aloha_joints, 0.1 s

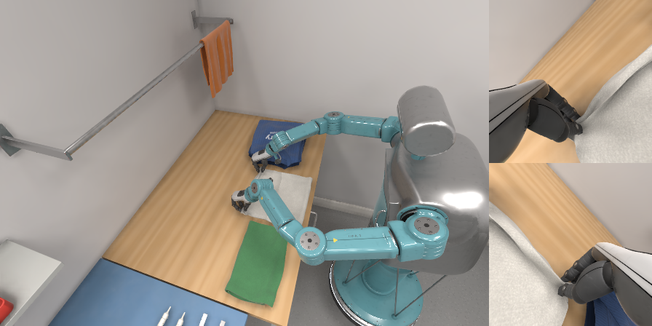R joints 89 25 -78 73 48 -66 50, 695 -138 797, -2 0 -100, 100 5 -2, 0, tips 16 36 125, 22 51 126, 4 48 124. L joints 89 20 -79 69 49 -65 49, 702 110 799, -2 0 -100, -100 8 2, 1, tips 14 -35 125, 21 -51 126, 2 -50 125. Torso joints 177. Base. Camera 420 728 1730, 27 -67 -69, -94 -33 -6
[1.560, 0.355, -1.374, 1.203, 0.854, -1.128, 0.848, 0.01, 0.014, -0.035, 0.125, 0.021, -0.051, 0.126, 0.002, -0.050, 0.125, 1.546, 0.435, -1.368, 1.281, 0.841, -1.145, 0.872, 0.00, 0.016, 0.036, 0.125, 0.022, 0.051, 0.126, 0.004, 0.048, 0.124, 0.177, 0.000, 0.000, 0.000]

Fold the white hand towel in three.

[1.563, 0.358, -1.372, 1.209, 0.856, -1.132, 0.847, 0.00, 0.020, -0.076, 0.103, 0.018, -0.024, 0.111, 0.005, -0.038, 0.117, 1.551, 0.438, -1.365, 1.287, 0.846, -1.150, 0.867, 0.00, 0.020, 0.076, 0.103, 0.018, 0.024, 0.111, 0.005, 0.038, 0.118, 0.177, 0.000, 0.000, 0.000]
